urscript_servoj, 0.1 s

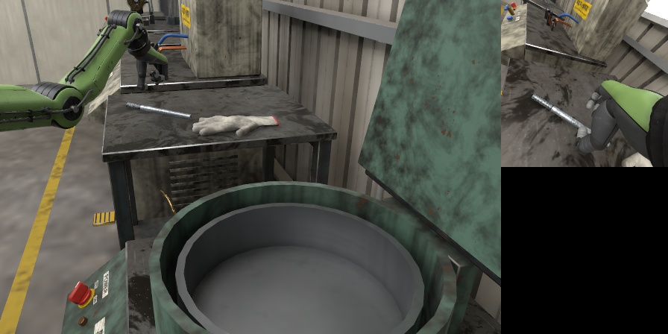R joints 70 -6 56 -87 2, 753 -85 172, 3 6 -100, 100 6 3, 24, tips 16 20 106, 17 74 107, 6 44 74, -10 40 66. Torso joints 537. Camera -163 -931 486, 79 44 -42, 49 -87 1
servoj([1.2229, -0.0988, 0.9694, -1.5167, 0.0416])
rq_move(191)
set_thumb([0.016, 0.020, 0.106])
set_index([0.017, 0.074, 0.107])
set_middle([0.006, 0.044, 0.074])
set_ring([-0.010, 0.040, 0.066])
set_torso([0.537])

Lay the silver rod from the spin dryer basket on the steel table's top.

servoj([1.2106, -0.1009, 1.0754, -1.6163, 0.0411])
rq_move(190)
set_middle([0.006, 0.044, 0.075])
